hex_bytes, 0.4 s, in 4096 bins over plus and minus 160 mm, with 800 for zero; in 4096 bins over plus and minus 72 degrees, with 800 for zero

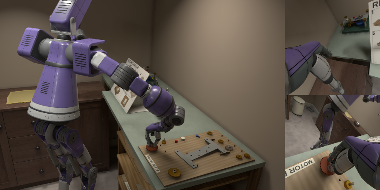R 76 679 972, -3 100 2, -82 -3 58, 6, tips 14 35 124, 24 55 126, 6 56 125, -10 40 60. L -372 480 1774, 0 100 0, -43 0 -90, 96, tips 15 12 123, 21 -106 124, 4 -106 125, -13 -107 122. Base. Camera 725, 2 39 92, 100 -4 0

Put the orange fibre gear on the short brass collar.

70782A65B8007FD854FFF80C81180080080080080080080080080D7EC800800800800800800000800800800800800800800800800800800800800800800
